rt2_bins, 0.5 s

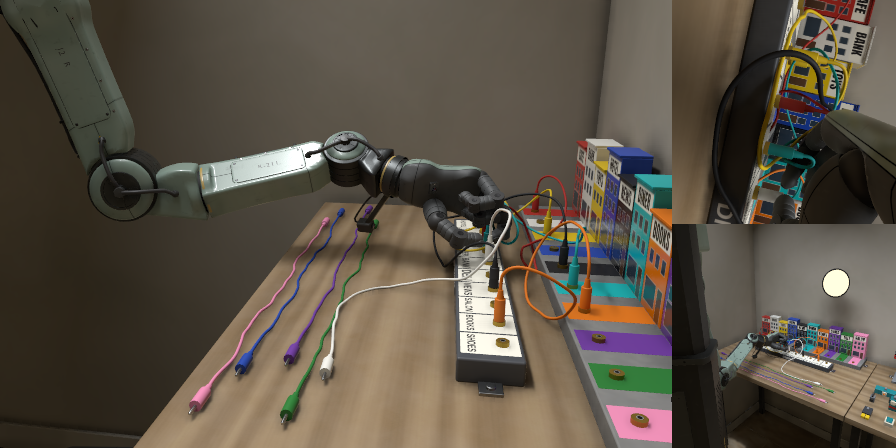R 602 -392 60, -8 -91 -40, 98 -15 13, 1, tips 22 41 128, 24 70 130, 8 53 85, -13 49 75. Base. Camera 12 -1022 330, 46 84 -28, 88 -48 -1

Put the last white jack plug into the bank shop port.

0 95 127 161 173 116 112 235 129 128 128 128 128 128 128 126 130 128 126 131 128 128 128
